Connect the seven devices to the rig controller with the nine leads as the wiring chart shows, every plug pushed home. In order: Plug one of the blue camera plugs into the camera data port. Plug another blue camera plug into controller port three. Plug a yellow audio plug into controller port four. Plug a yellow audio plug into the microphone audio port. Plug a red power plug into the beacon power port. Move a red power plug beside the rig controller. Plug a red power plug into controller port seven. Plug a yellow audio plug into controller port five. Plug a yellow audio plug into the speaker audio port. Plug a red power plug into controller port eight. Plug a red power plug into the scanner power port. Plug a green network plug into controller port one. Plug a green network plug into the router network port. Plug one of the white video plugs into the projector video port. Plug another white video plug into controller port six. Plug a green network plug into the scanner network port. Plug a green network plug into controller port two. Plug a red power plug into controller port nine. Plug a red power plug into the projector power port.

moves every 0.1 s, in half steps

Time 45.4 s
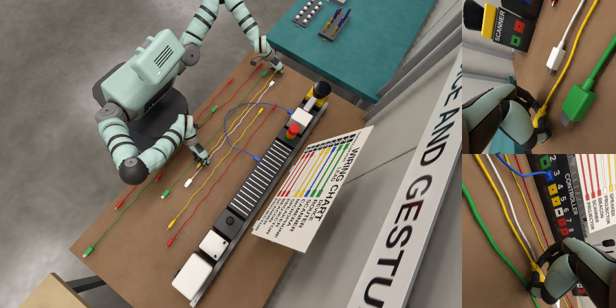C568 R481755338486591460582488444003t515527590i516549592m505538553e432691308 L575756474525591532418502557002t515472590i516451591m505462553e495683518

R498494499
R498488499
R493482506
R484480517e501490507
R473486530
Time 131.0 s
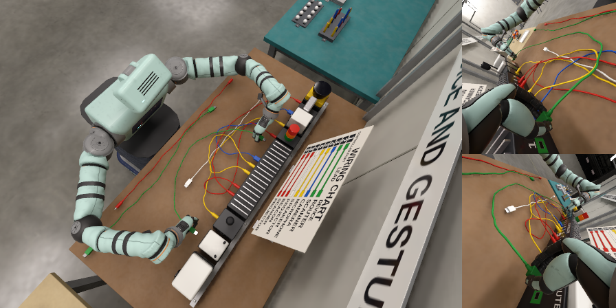C568 R477733269515598490556500583013t513526604i518551605m504551606e393714266 L544732365511599493557500582013t513474604i518448605m503448605e525715448

hold
hold
hold
Rt502514496i499493498m500493497 L497498497
hold
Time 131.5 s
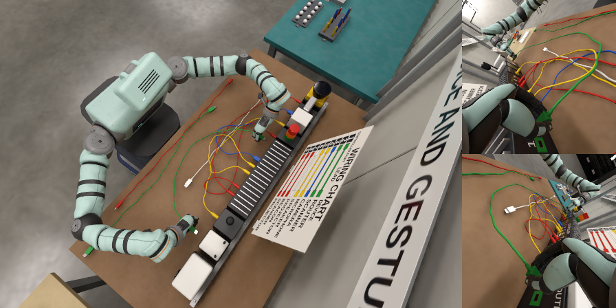C568 R477733269515598490556500583013t513526604i518552605m504551605e393715267 L544732365510599492557500582013t513474604i518448605m503448605e525715447

hold
R498496504
hold
R500500500 L498500499
R503508497498498499500t500513496m500494497 L503508497
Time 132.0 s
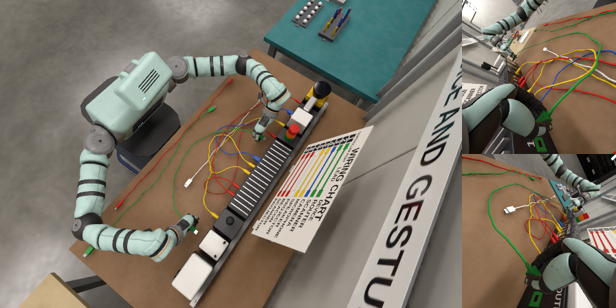C568 R478733269515598489556500583013t514526604i517552605m504551605e393715267 L544733365510599492557500582013t513474604i518448605m503448605e525716447

R507518494498494499500 L509518495498502499500
R513530491496490498500 L513530491496504500500
R516536490495490498500 L515538487496506500500
R515530491496492498500 L514532489
R509520495498494499500 L510520493498502499500
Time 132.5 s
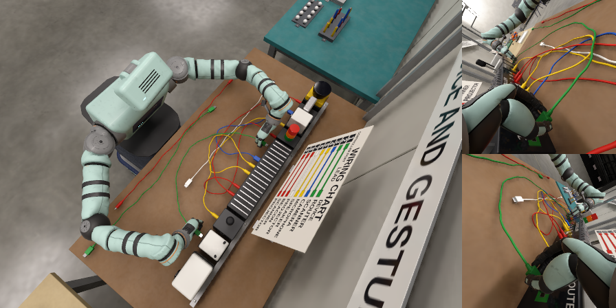C568 R482741267517598488550502587013t514526604i517552605m503551605e397719267 L548741362510599490559502580013t513474604i518448605m503448605e526721444

R503508499t499513496 L503508499
hold
R497496501498500499500
Li499509497m501506497
hold
